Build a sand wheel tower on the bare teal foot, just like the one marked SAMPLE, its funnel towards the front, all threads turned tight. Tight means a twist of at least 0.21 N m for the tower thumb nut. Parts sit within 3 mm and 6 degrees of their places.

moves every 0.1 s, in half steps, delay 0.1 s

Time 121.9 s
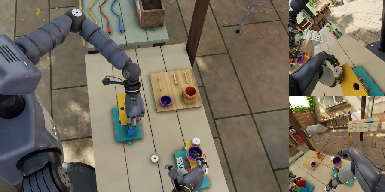C559 R540774347475564572595500533096t515488623i521606624m504606625r487607622l472604602e480737241 L492807407499600501479499598035t516478624i523428625m506429625r490459562l478460557e436740482

L498500500498428500500r500500502l500500502
L498500500498432500500r500500502
L498500498500430500500t499496500i500503500m500503500r500501503l500500501e479532503
L500500498500422500500t499495500i500510500m500504500e477568493
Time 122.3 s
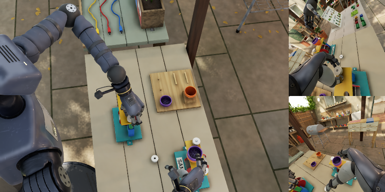C559 R540774347475564572595500533096t515488623i521606624m504606625r487607622l472604602e480737241 L492807407500600500432500574035t516478624i523428625m506429625r490459564l478461559e430738486

L502500500500412500500
L502500502500400500500t500496500i500504500m500504500
L504498503500406498500t500496500i500499500m500504500
L504498503500480498500t500496500m500499500
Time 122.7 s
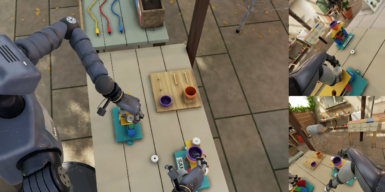C559 R540774347475564572595500533096t515488623i521606624m504606625r487607622l472604602e480737241 L492806407499600499401499516025t515473624i524435625m506432625r490460566l479461560e427752483

L502500500502560500500t501494498i499505499m500502499r500499499l500500499
L500502502502592500500t502487496i499508498m500505498r500500497l500500497e489436533
L499500504500590500500t501480494i499510497m499509497l501500497
L502498502498580500500r500500497
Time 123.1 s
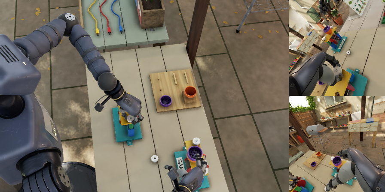C559 R540774347475564572595500533096t515488623i521606624m504606625r487607622l472604602e480737241 L492807407499600501414499551022t517471624i524436625m506433625r490460564l478461558e427749484

L504498501498574500500i499510497m500509497r500500497l501499498
L504498503498572500500t499482494r500500497l500500498
L504498503498572500500r500500497l500500498
L504498501498576500500r500500497l500500498
